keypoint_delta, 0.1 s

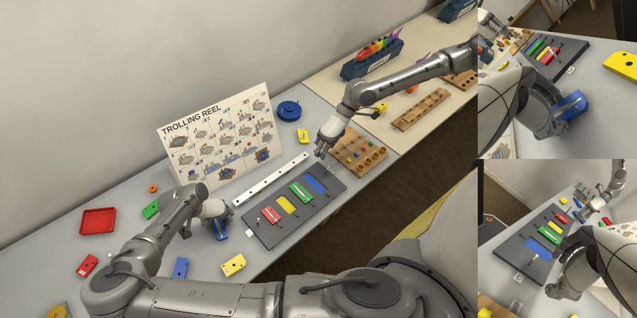R 317 845 643, 1 100 -1, -75 0 -66, 50, tips 13 18 134, 26 84 135, 7 83 135, -11 44 71. L -78 933 395, 0 100 0, -93 -1 -36, 35, tips 14 -25 134, 26 -75 135, 7 -76 135, -11 -47 60. Base. Camera 952, 0 81 58, 100 1 0

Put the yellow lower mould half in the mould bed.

R505500552516501482481501522t500500500i500499500r500500499 L500500500513500505486499495t498477494i499512497m499512496r500500500 B500500500
